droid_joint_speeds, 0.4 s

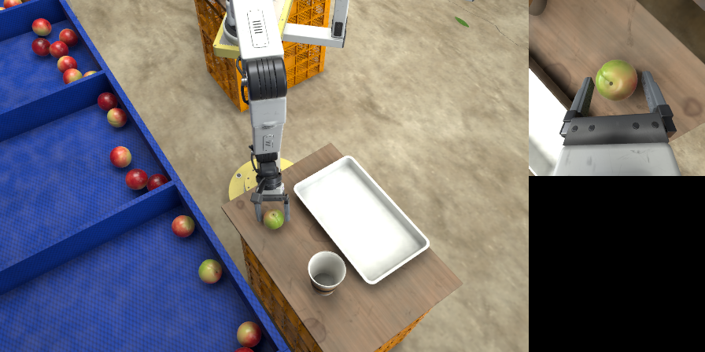R joints -20 84 113 0 -55 -162, 448 125 23, 58 21 -79, 10 -98 -19, 68. Camera 1019 265 1151, -52 -14 -84, -22 98 -3

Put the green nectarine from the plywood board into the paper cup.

[0.00, 0.00, 0.00, 0.00, 0.00, 0.00, 0.04]
